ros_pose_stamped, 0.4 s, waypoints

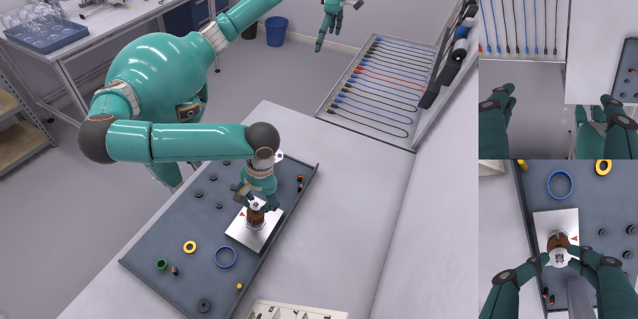R 569 -240 124, -2 0 -100, -100 3 2, 26, tips 0 -21 145, 12 21 146, -12 22 146. L 485 348 301, 0 0 -100, 0 -100 0, 126, tips 0 75 145, 12 -74 147, -12 -74 147. Base. Camera 748 -564 728, -38 54 -76, 83 55 -2
right_pose: {position: {x: 0.5690, y: -0.2399, z: 0.1239}, orientation: {x: 0.695, y: -0.719, z: -0.005, w: 0.007}}
right_gripper: {position: 0.0256}
right_thumb: {thumb_x: 0.0000, thumb_y: -0.0215, thumb_z: 0.1450}
right_index: {index_x: 0.0115, index_y: 0.0208, index_z: 0.1463}
right_middle: {middle_x: -0.0115, middle_y: 0.0217, middle_z: 0.1465}
left_pose: {position: {x: 0.4849, y: 0.3484, z: 0.3011}, orientation: {x: 1.000, y: 0.001, z: 0.000, w: 0.000}}
left_gripper: {position: 0.1261}
left_thumb: {thumb_x: 0.0000, thumb_y: 0.0751, thumb_z: 0.1455}
left_index: {index_x: 0.0115, index_y: -0.0741, index_z: 0.1465}
left_middle: {middle_x: -0.0115, middle_y: -0.0741, middle_z: 0.1465}
base: {forward: 0.0000, left: 0.0000, turn_left: 0.000}

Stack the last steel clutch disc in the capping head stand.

right_pose: {position: {x: 0.5690, y: -0.2396, z: 0.1027}, orientation: {x: 0.695, y: -0.719, z: -0.005, w: 0.007}}
right_gripper: {position: 0.0112}
right_thumb: {thumb_x: 0.0000, thumb_y: -0.0097, thumb_z: 0.1409}
right_index: {index_x: 0.0115, index_y: 0.0119, index_z: 0.1436}
right_middle: {middle_x: -0.0115, middle_y: 0.0109, middle_z: 0.1435}
left_pose: {position: {x: 0.4849, y: 0.3484, z: 0.3009}, orientation: {x: 1.000, y: 0.001, z: 0.000, w: 0.000}}
base: {forward: -0.0004, left: -0.0004, turn_left: 0.000}
